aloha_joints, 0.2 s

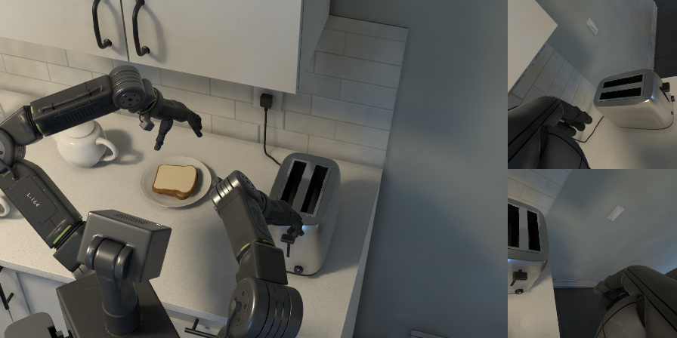R joints 153 6 -110 101 -66 71 -94, 405 72 1281, 0 0 -100, 100 0 0, 78, tips 13 -10 103, 16 89 104, 3 72 103, -11 77 103, -23 82 88. L joints 39 133 -8 116 129 -69 15, 332 377 1325, 0 0 -100, -100 0 0, 81, tips 13 10 103, 18 -89 104, 3 -90 105, -11 -90 102, -24 -88 86. Torso joints 768. Camera -126 -798 2490, 34 62 -71, 88 -48 1
[0.688, 2.319, -0.136, 2.031, 2.244, -1.210, 0.265, 1.00, 0.013, 0.010, 0.103, 0.018, -0.089, 0.104, 0.003, -0.090, 0.105, -0.011, -0.090, 0.102, -0.024, -0.088, 0.086, 2.673, 0.113, -1.913, 1.763, -1.152, 1.232, -1.645, 0.97, 0.013, -0.010, 0.103, 0.016, 0.089, 0.104, 0.003, 0.072, 0.103, -0.011, 0.077, 0.103, -0.023, 0.082, 0.088, 0.768]

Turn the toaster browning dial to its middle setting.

[0.688, 2.319, -0.136, 2.031, 2.244, -1.210, 0.265, 1.00, 0.013, 0.010, 0.103, 0.018, -0.089, 0.104, 0.003, -0.090, 0.105, -0.011, -0.090, 0.102, -0.024, -0.088, 0.086, 2.673, 0.113, -1.913, 1.763, -1.152, 1.232, -1.645, 0.75, 0.013, -0.010, 0.103, 0.014, 0.089, 0.104, 0.005, 0.036, 0.066, -0.009, 0.033, 0.059, -0.017, 0.030, 0.061, 0.768]
